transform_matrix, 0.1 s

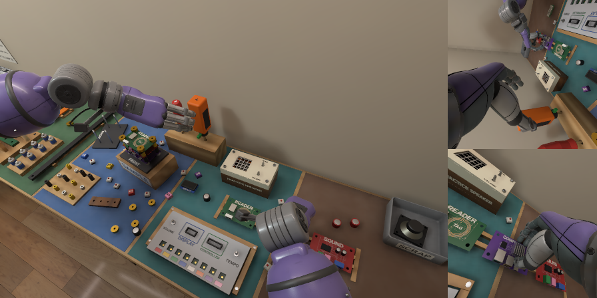R 484 -176 30, -1 -4 -100, 99 -11 -1, 32, tips 14 23 125, 24 71 126, 7 70 125, -10 40 65. L 532 154 231, 71 -8 -70, 8 100 -3, 80, tips 15 1 124, 21 -94 125, 4 -94 126, -13 -95 122. Base. Camera 182 -197 630, 58 36 -74, 45 -89 -7
right matrix: 0.111 0.994 -0.011 0.484 0.993 -0.111 -0.042 -0.176 -0.043 -0.006 -0.999 0.030; gripper: 0.032; thumb: 0.014 0.023 0.125; index: 0.024 0.071 0.126; middle: 0.007 0.070 0.125; ring: -0.010 0.040 0.065
left matrix: -0.700 0.081 0.710 0.532 0.038 0.996 -0.077 0.154 -0.713 -0.027 -0.700 0.231; gripper: 0.080; thumb: 0.015 0.001 0.124; index: 0.021 -0.094 0.125; middle: 0.004 -0.094 0.126; ring: -0.013 -0.095 0.122
base: 0.000 0.000 0.000

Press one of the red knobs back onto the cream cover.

right matrix: 0.111 0.994 -0.011 0.484 0.993 -0.111 -0.042 -0.176 -0.043 -0.006 -0.999 0.042
left matrix: -0.700 0.081 0.710 0.533 0.038 0.996 -0.077 0.155 -0.713 -0.027 -0.700 0.231; thumb: 0.015 0.000 0.125; index: 0.021 -0.095 0.126
